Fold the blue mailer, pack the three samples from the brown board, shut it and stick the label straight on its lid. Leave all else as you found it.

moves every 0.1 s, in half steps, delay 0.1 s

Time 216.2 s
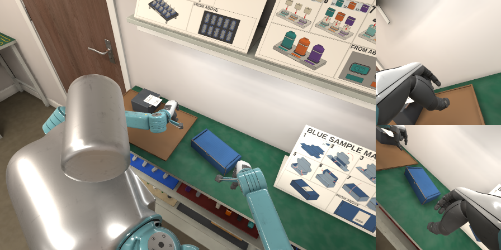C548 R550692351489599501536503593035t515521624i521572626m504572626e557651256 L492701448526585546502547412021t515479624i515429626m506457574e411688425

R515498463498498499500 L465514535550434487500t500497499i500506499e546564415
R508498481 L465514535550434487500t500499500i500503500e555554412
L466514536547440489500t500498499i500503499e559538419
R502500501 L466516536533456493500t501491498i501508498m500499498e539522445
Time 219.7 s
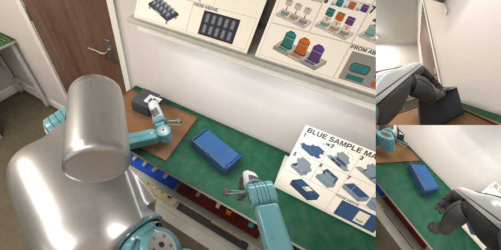C548 R553691342491600500532503595035t515521624i521572626m504572626e555648247 L465706472494546589554576464000t516458623i516445626m506456572e411706400

L502504501m500500497
Lt500494498m500500497
Lm500500497
Lm500500497
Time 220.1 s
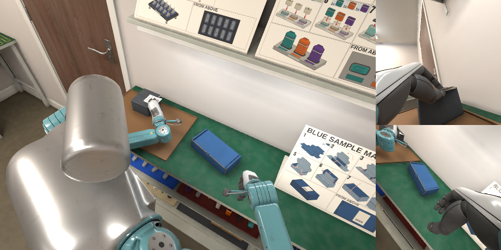C548 R553691342491600500532503595035t515521624i521572626m504572626e555648247 L465706472494546589553577464000t515458623i516445626m506456568e411706400

L502500501m500500497
L502492501m500500497
L502482499i502512495
R502500501 L505472497m500499498
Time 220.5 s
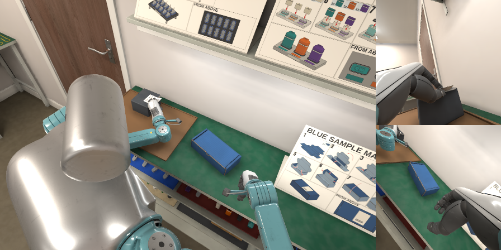C548 R553691342491600499532504595035t515521624i521572626m504572626e555648247 L465705472494546588553576464000t515458623i516446626m506456565e411706400

L506462495t501493498
L503454497t501496499i501506498
L502446499t500498500i500503500
L502442501m500501502e512498501
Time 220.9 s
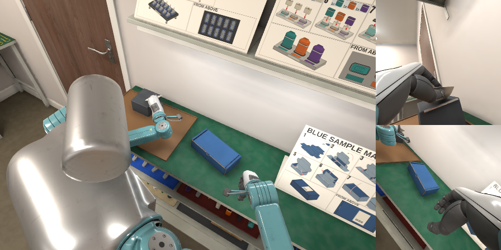C548 R554691342491600500532503595035t515521624i521572626m504572626e555648247 L466697471494546588553576463000t515459624i517448625m506455563e412706401

L500456500t501498499m500501503e515502492
L500478500i501504498e509502492
hold
hold
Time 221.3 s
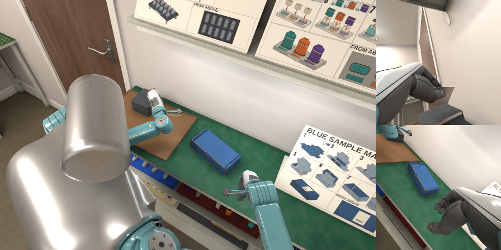C548 R554691342491600500532503595035t515521624i521572626m504572626e555648247 L466689471494546588553576463000t515460624i517448625m506456566e414706400

hold
L527502472
L556502445500502500500
L576502426500522500500
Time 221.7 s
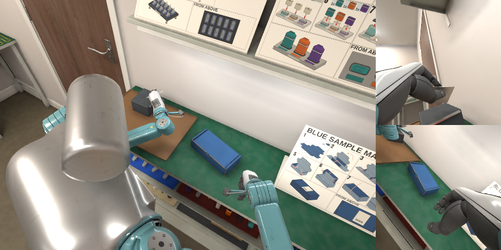C548 R553691342491600499532504595035t515521624i521572626m504572626e555648247 L469689468495546589553576463000t515459623i517448625m506456566e415706399

L580502419500546500500
L577504416500568500500t501496499e451510490
L576502418501582498500t501495499i501505499e426502512
L578504421501590498500t501494498i501506498m500500499e419492528
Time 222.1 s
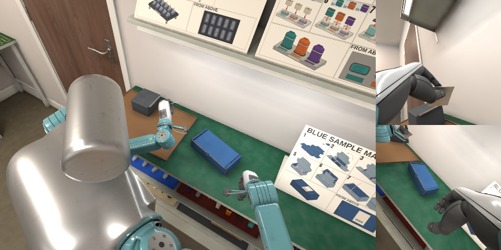C548 R554691342491600500532503595035t515521624i521572626m504572626e555648247 L487690450527546585536577447000t515459623i517448625m506456566e415708394

L579504421500592500500t501493498i501508497m500499498e422480544
L581504422500594500500t501492497e435468558
L583504424500594500500i501509497m500499498e451460569
L585502425500594500500e472454575
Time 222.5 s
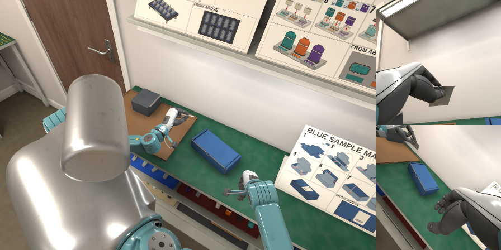C548 R554691342491600500532503595035t515521624i521572626m504572626e555648247 L506690432573546550496577436000t515459623i517448625m506455564e400705402

L585502425498592499500e497450574
L585502425498586499500t502492497m500500499e523456563
L584502427498574499500e549470546
L575502435500546500500
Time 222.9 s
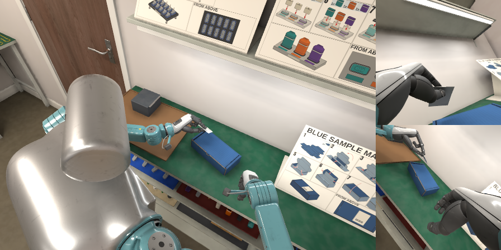C548 R554691342491600500532503595035t515521624i521572626m504572626e555648247 L525691414589546497459577450000t515459623i517448625m506455563e400696416

R500500500 L563502443500520500500
L546500457
L532500470t502493498i501506497
L517500484t501496499i500503499
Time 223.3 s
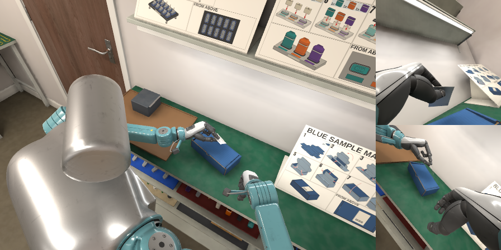C548 R554691342491600499532503595035t515521624i521572626m504572626e555648247 L537691402588546485452577457000t515459623i517448625m506455563e412696416

Lt501497499i500502499m500501502
Lm500501503
hold
Lm500500502
hold
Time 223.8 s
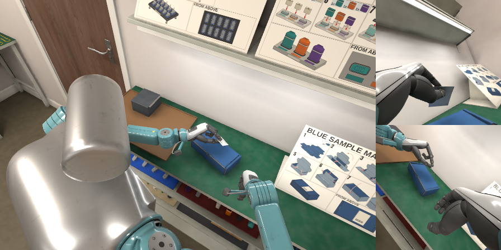C548 R554691342491600500532503595035t515521624i521572626m504572626e555648247 L538691401587546484452577457000t515459623i516447625m506456565e415697415

R501500504t500503500i500496500m500497500 L500502500498500499500
R502504521t500508500i500490500m500491500 L502518501492498491500
R507508542500496500500t500512500i500487500m500487500 L502534501486494483500e493560404
R508510557501484496500t500512500m500488500 L500538500484494483500i501504499e497568370
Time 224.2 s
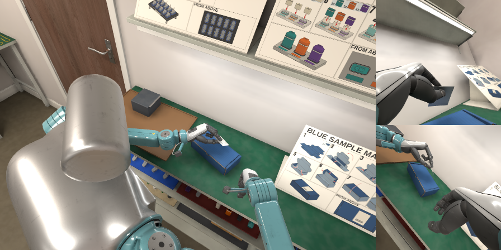C548 R554692345491600499532504595025t515526625i521566626m504566626e555649249 L538694401589542484456577453000t515459623i516447625m506456566e414699412

R508512565503470490500t500507500i500493500m500494500 L504534501487496488500t502496499i501505498e514560337
R507512569504462487500t500504500m500496500 L499538502488496490500t502494499i501507498m500500499e536544306
R510514580506452485500t500501499i500497499m500498499 L492542500491496495500t502493498i501507497m500500498
R512516595508438481500t500507498i499494498m500496499 L490538497494496500500t501492497i501508497m500500497
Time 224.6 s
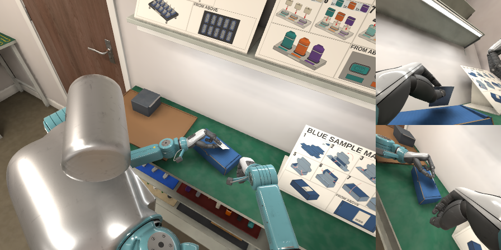C548 R556694359498600500510500600007t515535625i521557626m504557626e559652262 L539701401593532483464575445000t516459624i517447625m506456566e417711379

R513518604509432478500t500502500i500500499m500500499 L492530498494498505500i502509497
R513518604509432478500i500501500m500501500 L495528496491500508500t501495498i501506498
R512516587507450483500i500503501 L496520493490502512500t501498499i500503499
R509512569503472490500 L495516494490500512500m500500502
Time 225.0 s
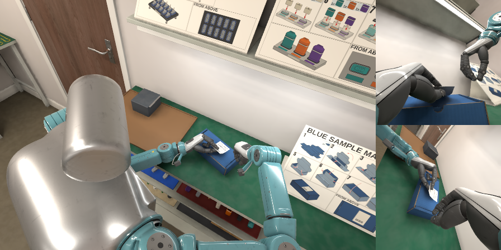C548 R559698381510599507463497593003t515537624i521555625m504556625e560656283 L537708400592535482461571441000t515459623i517448625m506455563e417712371

R508510552502488494500 L492512498t501497499
R506506537 L496504499497500503500t501495499i500504499
R505502518 Lt501497499i500503499m500500501
R502500507 L499500502500500500500m500500501
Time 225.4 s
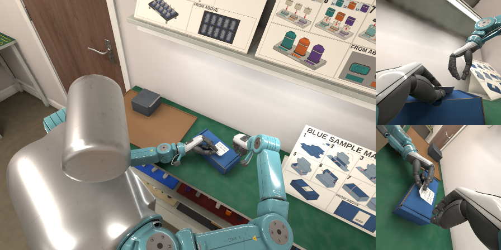C548 R561700391512599509455498589005t515537624i521557626m504557625e557657296 L536710399590539481458566438000t515459624i516447626m506456565e412711384

L500500500
hold
hold
R490502512
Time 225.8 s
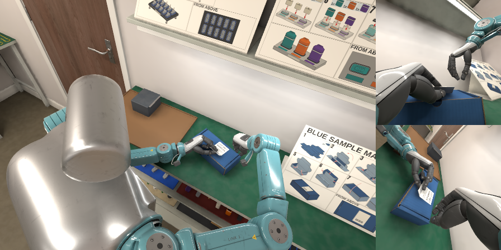C548 R561700392513599509455498589005t515537624i521557626m504557625e557657297 L536710399590538481458567438000t515459623i516447625m506456566e412711384

R478502525e495494524
R465502542e489494538
R457504554e483498549
R454512557e478502554
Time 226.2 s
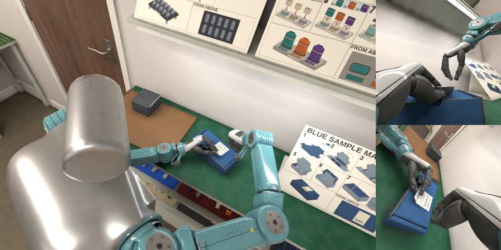C548 R556700398513599509455498589005t515537624i521557626m504557625e556657302 L536710399590538481458566438000t515459623i516447625m506456566e412711384

R457518554
R470528537
R484536518
R494532507
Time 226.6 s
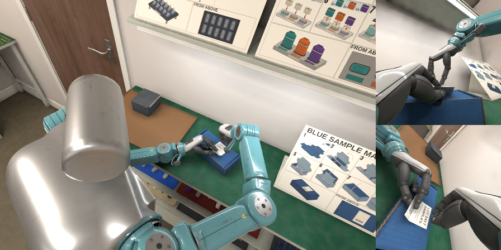C548 R548705408513599509455498589005t515537624i521557626m504557625e551658312 L536710399590538481458566438000t516459623i516447625m506456566e412711383

R498524501
R500522500
R502524499
R502524499
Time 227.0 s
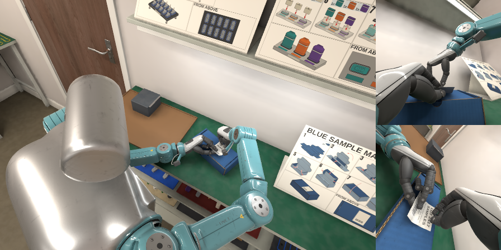C548 R548709409513599510455497589004t515537624i521555625m504557625e550660313 L536709399590538481459567438000t515459623i516447625m506456566e412711384

Lt502496499i501504498
Lt502495499i501505498
Lt502494499i501506498m500500499
Rt500501500i501502500 Lm500500498
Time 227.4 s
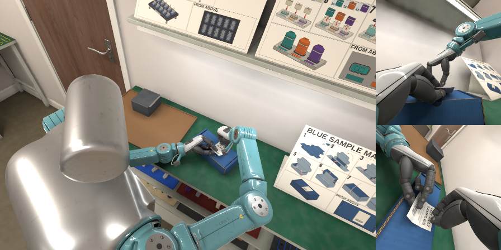C548 R548709409513599510455497589004t515537624i521555625m504557625e550660313 L536709399590538481459567438000t515459624i517447625m506455566e412711383

Ri501502501 Lt501498499i501503499m500500499
L501500502t500501500i500500499m500500501
Ri500502501 L502498501t500502500i500499500
L500498500t500502500i499498500
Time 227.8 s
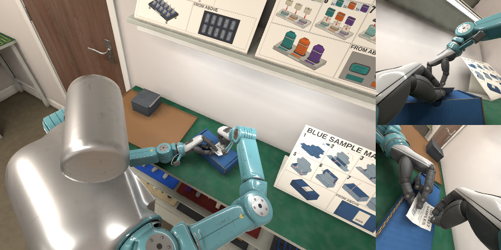C548 R548709409513599510455497589004t515537625i521555625m504557625e550660313 L536709399590538481458567438000t515459624i517446625m506455566e412711384

L497498497t501503500i500498500
Ri500503501 L495498496t501503500i500497500
L493498494t502504500i500497500
Rt499502500 L492498493t503504500
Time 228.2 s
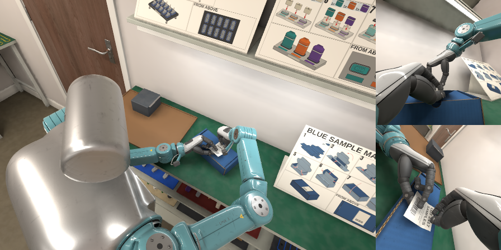C548 R548709409513599510455497589004t515537625i521555625m504557625e550660313 L536709399590538481459567438000t513462624i517444625m506455566e411711385

Ri500504501 L490498493t504504500
L488498490t505504500
L487498488t506504500
L486498485
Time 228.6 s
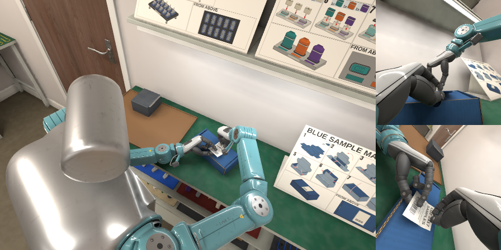C548 R548709409513599509455497589004t516537625i521556625m504557625e550660313 L534709398590539481459567438000t512463623i516443625m506455566e410711385

Rt498501499 L482496484t507504501
L480494477t508504501
L481494480t508504501
Rt499500500 L492498493e488498511
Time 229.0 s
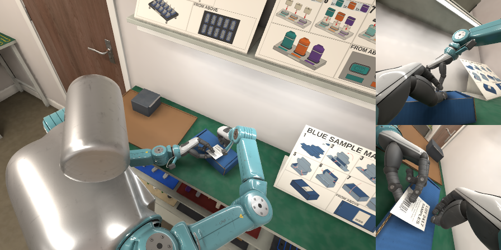C548 R548709409513599510455497589003t515538624i521556625m504557625e550661313 L531708394590538481458567438002t519466623i516443625m506455566e407711385

Rt500499500i501504501 Lt500501500e497498510
R504522495 Lt499500500
Lt498499500
Ri501504502 Lt497498501
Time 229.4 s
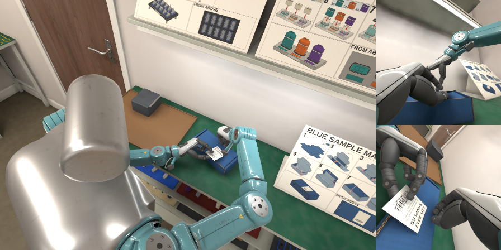C548 R548709409512599510455496589003t515539624i521556625m504557625e550661313 L530708393590538481458567438003t520467623i516443625m506455566e405711386

Rt501501500i500501501m500499500 Lt497498500
Rt501506498i500497499m500498499 Lt497498500
Rt502511497i499495498m500496499 L503500503
Rt501508498 Lt498499500
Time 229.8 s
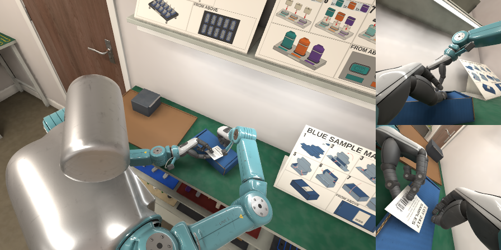C548 R547709409512599511455496589000t515541623i521555624m504555625e550661313 L530708394590538481458567438001t516465624i516443625m506455566e405711386

Rt500494502i500502501m500502501
Ri501503502 L502502501t499499500
Ri501503502
Ri501503502
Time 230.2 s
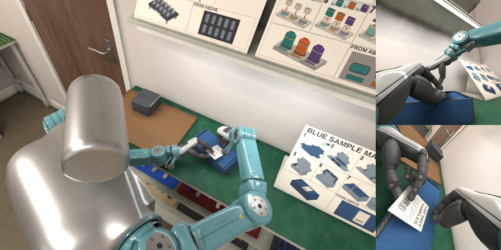C548 R547709409512599511455496589000t515540623i521555625m504556625e550661313 L530707394590538481458567438000t515464624i516443625m506455566e405711387

Rt500496501i500504501 Lt500501501m500501503
R504510493t500496501i500504501 Lt500497501i500504501m500501508
R504492493i500505501
R517476476 Lt500495500i500506500
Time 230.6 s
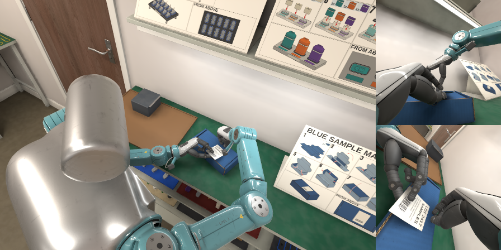C548 R548709409512599510455497589005t515537624i521557626m504557625e550661313 L530708394590538481458566438000t515463625i516443626m506457571e406711387

R540464449t499500500i501500500 Lt500498499
R555464427t500501500i500498500 L501480502503500497500t501495498i501507497m500500499
R559468421i500497499e532482426 L507450510509500492500t501493497i501508497m500500497
R542478442t500501500 L519436522512500489500
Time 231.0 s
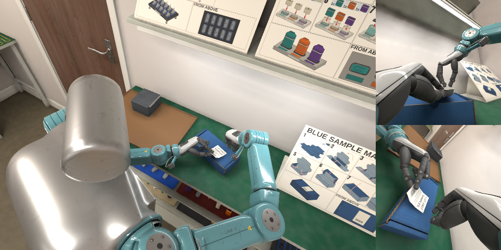C548 R556702397513599509455497589006t515536625i521558626m504557625e555658304 L531705394591537481460568439000t515460624i517448625m506456574e406710387

R521490473 L530440532512502487500t500492498i501507498m500500497
L529460529507502490500i501508497m500500497
L514482515504500495500t501493498m500500497
Lm500500497
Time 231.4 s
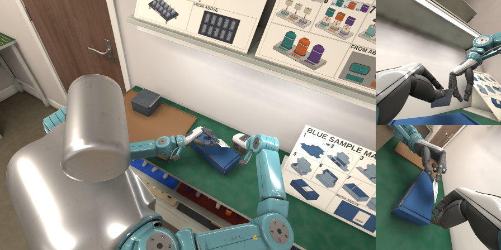C548 R560700391513599509455497589005t515537625i521556625m504557625e557657296 L536694400593531483465575444000t515459624i517448626m506456570e412709392

Lt501492497m500500497
Li502509497m500500497
Lm500500497
Lm500500497
